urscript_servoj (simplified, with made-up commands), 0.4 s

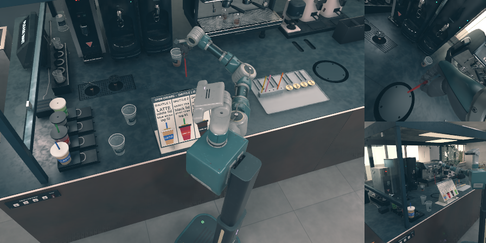R joints 84 67 -60 79 61 -83 35, 605 -482 377, 1 1 -100, 88 -47 0, 0, tips 15 39 125, 24 53 126, 7 55 125, -10 40 63, -22 39 57. Torso joints 854. Base. Camera -276 596 1438, 41 -49 -77, -77 -64 0
servoj([1.4695, 1.1727, -1.0480, 1.3830, 1.0640, -1.4488, 0.6126])
rq_move(255)
set_thumb([0.015, 0.039, 0.125])
set_index([0.024, 0.053, 0.126])
set_middle([0.007, 0.055, 0.125])
set_ring([-0.010, 0.040, 0.063])
set_little([-0.022, 0.039, 0.057])
set_torso([0.854])
set_base([0.000, 0.000, 0.0000])

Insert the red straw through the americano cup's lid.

servoj([1.4649, 1.1824, -1.0465, 1.3962, 1.0633, -1.4422, 0.6179])
set_thumb([0.015, 0.041, 0.125])
set_index([0.024, 0.050, 0.125])
set_middle([0.007, 0.053, 0.124])
set_ring([-0.010, 0.040, 0.064])
set_little([-0.021, 0.039, 0.058])
set_base([0.087, 0.092, 0.1532])
